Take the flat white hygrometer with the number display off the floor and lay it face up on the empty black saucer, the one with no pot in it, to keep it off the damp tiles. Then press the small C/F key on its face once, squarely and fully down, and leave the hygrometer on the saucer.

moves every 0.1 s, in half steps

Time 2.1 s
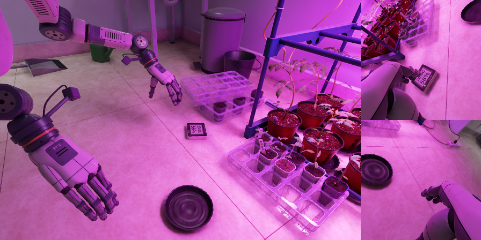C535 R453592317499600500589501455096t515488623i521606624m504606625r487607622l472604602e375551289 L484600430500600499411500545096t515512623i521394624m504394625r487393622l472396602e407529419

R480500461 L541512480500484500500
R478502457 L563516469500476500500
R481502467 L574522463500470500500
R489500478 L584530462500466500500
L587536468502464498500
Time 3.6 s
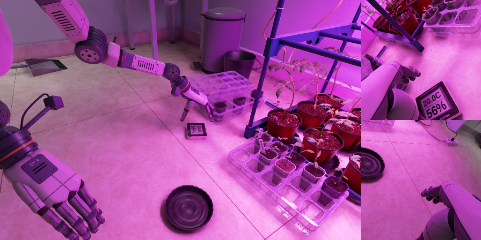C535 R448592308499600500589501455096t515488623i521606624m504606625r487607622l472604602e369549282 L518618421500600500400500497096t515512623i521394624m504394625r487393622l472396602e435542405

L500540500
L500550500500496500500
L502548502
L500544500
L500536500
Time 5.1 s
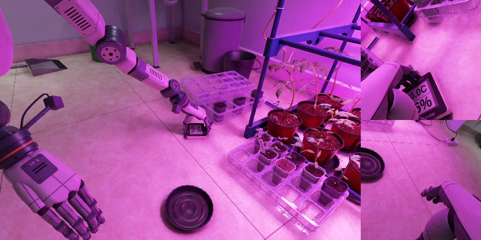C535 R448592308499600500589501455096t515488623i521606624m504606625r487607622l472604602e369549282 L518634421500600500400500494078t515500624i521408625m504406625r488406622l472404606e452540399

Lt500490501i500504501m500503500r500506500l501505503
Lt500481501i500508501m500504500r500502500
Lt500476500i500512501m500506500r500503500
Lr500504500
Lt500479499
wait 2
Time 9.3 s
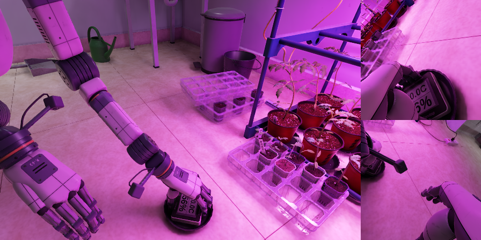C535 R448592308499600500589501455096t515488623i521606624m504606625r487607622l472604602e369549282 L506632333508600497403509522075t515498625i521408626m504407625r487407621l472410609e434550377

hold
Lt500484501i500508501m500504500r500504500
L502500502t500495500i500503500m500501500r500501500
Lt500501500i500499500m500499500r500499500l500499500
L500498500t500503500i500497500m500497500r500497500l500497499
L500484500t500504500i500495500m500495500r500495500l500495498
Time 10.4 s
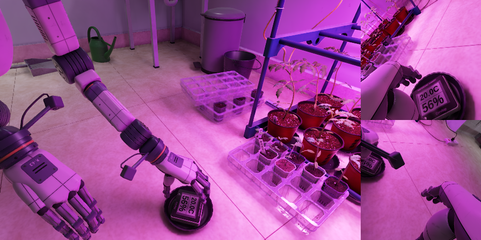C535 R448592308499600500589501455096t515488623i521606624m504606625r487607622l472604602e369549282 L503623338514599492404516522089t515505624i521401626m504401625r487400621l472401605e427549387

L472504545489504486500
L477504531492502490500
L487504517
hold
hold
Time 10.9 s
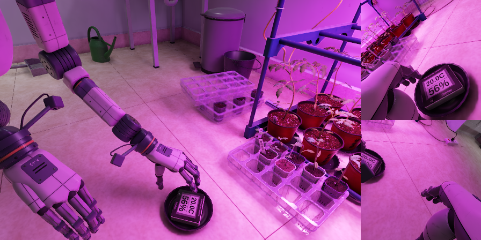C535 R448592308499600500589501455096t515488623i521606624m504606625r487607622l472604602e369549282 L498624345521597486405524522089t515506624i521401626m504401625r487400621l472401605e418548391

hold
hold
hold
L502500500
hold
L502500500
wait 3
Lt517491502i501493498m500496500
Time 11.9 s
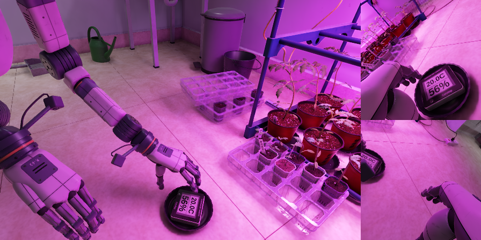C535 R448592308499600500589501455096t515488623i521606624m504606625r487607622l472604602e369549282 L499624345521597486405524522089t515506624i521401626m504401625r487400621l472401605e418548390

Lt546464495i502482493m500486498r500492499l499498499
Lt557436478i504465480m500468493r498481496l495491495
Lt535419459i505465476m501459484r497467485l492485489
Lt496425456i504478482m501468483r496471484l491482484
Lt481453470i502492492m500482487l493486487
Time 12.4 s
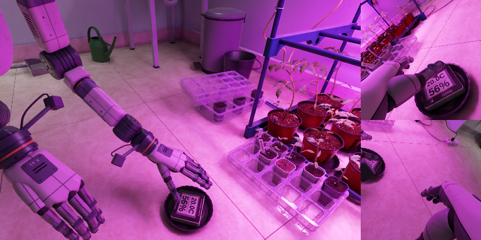C535 R448592308499600500589501455096t515488623i521606624m504606625r487607622l472604602e369549282 L499624345521597486405524522043t576418587i526361602m504357611r484368609l465387596e418548390

Lt486483490i500496496m500493494r499490492l496492491
Lt494499502i497508508m500505504r500496496
Lt495514510i491537525m499543519r501520512l499505503
Lt487527512i491570528m500589503r504573513l504539515
Lt476539506i495577515m502591465r506595478l513572496
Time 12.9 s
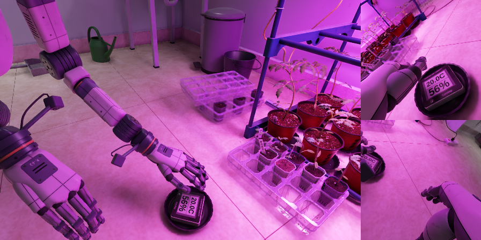C535 R448592308499600500589501455096t515488623i521606624m504606625r487607622l472604602e369549282 L499624345521597486405524522000t554412587i518396624m503401625r484391618l462393600e418548390

Lt470541495i499551502m503555452r506570452l515568467
Lt478528493i501529495m502516469r502526455l504538459
Lt487517497i500510497r501503480
Lt494505498m500501495r500500493l504501493
L500502500500500498500t498502498i500504499l502500495
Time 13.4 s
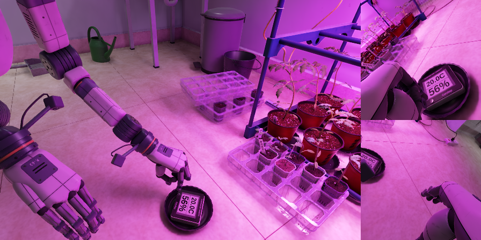C535 R448592308499600500589501455096t515488623i521606624m504606625r487607622l472604602e369549282 L499624345521597486405524522000t523454582i517451624m506456577r490460568l477462564e418548390

L500510500t498502498i500501500l501499496
L498520498
L500520496
L500516500
L500514500
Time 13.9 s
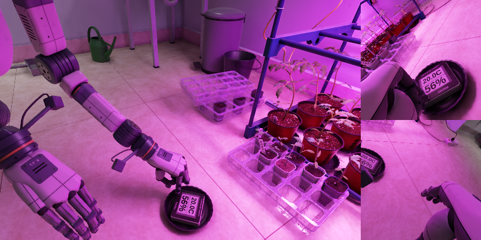C535 R448592308499600500589501455096t515488623i521606624m504606625r487607622l472604602e369549282 L499628344522597486406525522000t521456580i517453624m506457574r490460566l478461560e418549385

L498514500
L494516500
L492518502i500498501
L490518502500500502500
L492512502i499497501
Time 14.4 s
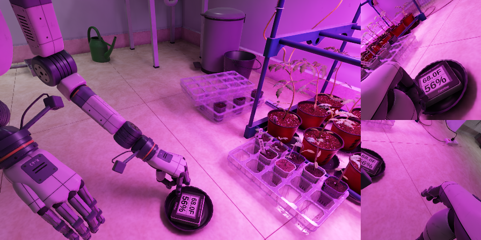C535 R448592308500600500589500455096t515488623i521606624m504606625r487607622l472604602e369549282 L499629344524596485406527522000t521456580i518454624m506457574r490460566l478461560e417550383

L496488502i499496501
L500464502
L502466498
L498486498i500498501
Li500498501
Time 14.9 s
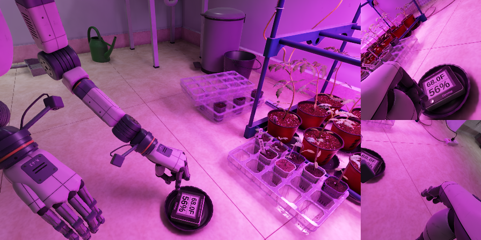C535 R448592308499600500589501455096t515488623i521606624m504606625r487607622l472604602e369549282 L499623344522596485406525522000t521456580i517453624m506457574r490460566l478461560e417548390

Li500499500
hold
hold
L502478500502500504500
L502456500506500510500i500498501
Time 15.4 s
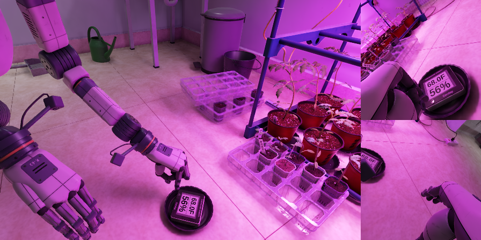C535 R448592308499600500589501455096t515488623i521606624m504606625r487607622l472604602e369549282 L499621344521597486405524522000t521457580i518455624m506457574r490460566l478461560e418548392

L486442505511502516500e533476569
L468436511513502517500e523472567
L455440516513502519500i499499500
L451448516511500520500
L455460516511500516500
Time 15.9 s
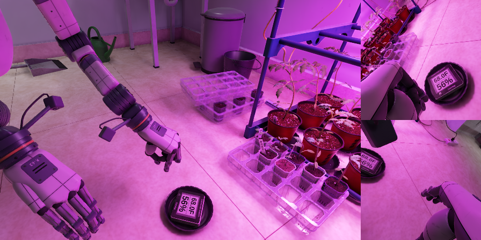C535 R448592308499600500589501455096t515488623i521606624m504606625r487607622l472604602e369549282 L489606348505600496403506525000t521456580i518454624m506457574r490460566l478461560e423541408

L469474513509502512500
L484486507i500498501
hold
hold
hold
Lt500499502i499496501m500500501
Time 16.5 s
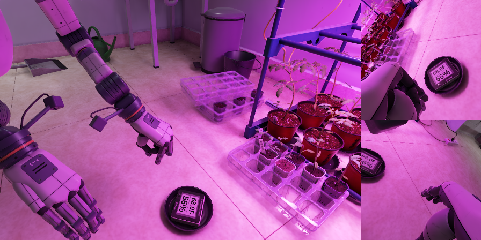C535 R448592308499600500589501455096t515488623i521606624m504606625r487607622l472604602e369549282 L485602350500600500403500526000t521456580i518453624m506457574r490460566l478461560e422539411

Lt499501518i498482504m499499512r500501505l500500501
Lt497519538i500462504m498488533r500499524l501502514
Lt496542540i503451500m498458546r498473550l499490538
Lt496552522i503460496m499446536r497445549l494457545
Lt498536505i504475495m500457515r497437526l493438527
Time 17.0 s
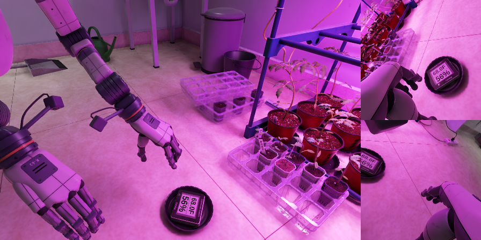C535 R448592308499600500589501455096t515488623i521606624m504606625r487607622l472604602e369549282 L485602350500600500403500526079t516501625i519402627m504411625r487422623l475436607e422539411

Lt499517498m500474502r500459504l496448503
Lt499507498r501482497l500477494
Lt499504499l500490495
hold
hold
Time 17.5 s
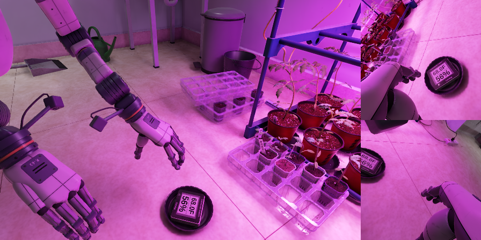C535 R448592308499600500589501455096t515488623i521606624m504606625r487607622l472604602e369549282 L485602350500600500403500526096t515513623i521396625m504394625r488393621l472395602e422539411

hold
hold
hold
hold
hold
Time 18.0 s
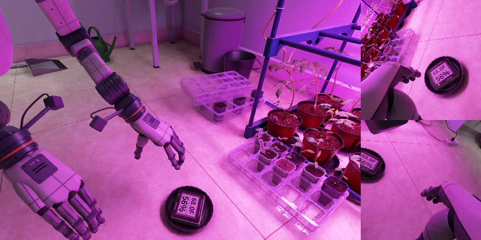C535 R448592308499600500589501455096t515488623i521606624m504606625r487607622l472604602e369549282 L485602350500600500403500526096t515513623i521396625m504394625r488393621l472395602e422539411

hold
hold
hold
hold
hold
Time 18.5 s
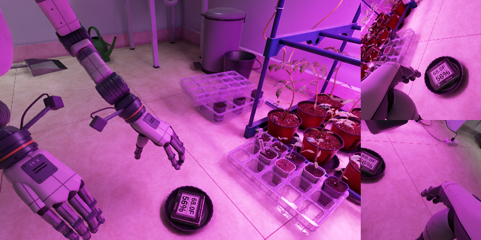C535 R448592308499600500589501455096t515488623i521606624m504606625r487607622l472604602e369549282 L485602350500600500403500526096t515513623i521396625m504394625r488393621l472395602e422539411

done
